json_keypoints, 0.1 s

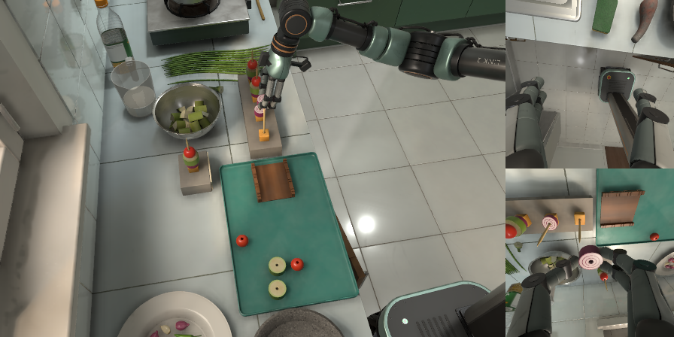R 556 -585 228, 31 5 -95, 5 100 7, 29, tips 0 -24 145, 12 22 147, -12 22 146. L 411 361 278, 0 0 -100, 0 -100 0, 126, tips 0 75 145, 12 -74 147, -12 -74 147. Base. Camera 734 153 1014, -10 -56 -82, -97 23 -3
{"right": {"points": [518.5, -591.3, 341.7, 554.7, -609.7, 226.1, 557.4, -560.9, 229.6], "thumb": [0.0, -23.8, 145.0], "index": [11.5, 22.4, 146.6], "middle": [-11.5, 22.1, 146.3]}, "left": {"points": [411.2, 360.7, 398.3, 411.0, 287.7, 278.3, 411.0, 433.8, 278.3], "thumb": [0.0, 75.1, 145.4], "index": [11.5, -74.1, 146.5], "middle": [-11.5, -74.1, 146.5]}, "base": [0.0, 0.0, 0.000]}

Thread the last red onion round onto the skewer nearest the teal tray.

{"right": {"points": [512.4, -603.8, 341.3, 548.9, -615.5, 226.3, 551.3, -581.5, 228.7], "thumb": [0.0, -17.9, 143.5], "index": [11.5, 18.1, 145.6], "middle": [-11.5, 18.0, 145.1]}, "left": {"points": [411.4, 361.1, 398.2, 411.1, 288.0, 278.2, 411.2, 434.1, 278.1]}, "base": [0.0, 0.1, 0.000]}
